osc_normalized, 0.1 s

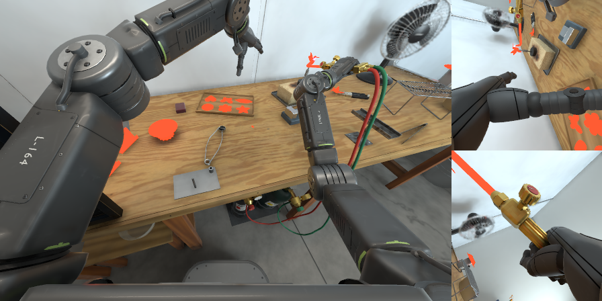R 686 -446 1016, 15 -92 -36, 49 -25 84, 0, tips 20 54 91, 17 37 54, 4 34 54, -9 31 49, -18 30 46. L 708 -44 1063, 53 29 -80, -49 87 -1, 81, tips 89 15 58, 23 -120 82, 4 -129 86, -15 -122 82, -33 -103 72. Base. Head 0 49. Camera 134 -2 1240, 66 0 -75, 0 -100 0

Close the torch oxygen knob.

[-0.009, -0.001, -0.005, 0.000, 0.000, 0.000, 1.00, 0.000, 0.000, 0.000, 0.000, 0.000, 0.000, 0.000, 0.000, 0.000, 0.000, 0.000, 0.000, 0.000, 0.000, 0.000, 0.000, 0.000, 0.000, 0.000, 0.000, 0.000, -1.00, 0.000, 0.000, 0.000, 0.000, 0.000, 0.000, 0.000, 0.000, 0.000, 0.000, 0.000, 0.000, 0.000, 0.000, 0.000, 0.000, 0.000, 0.000, 0.000, 0.000]
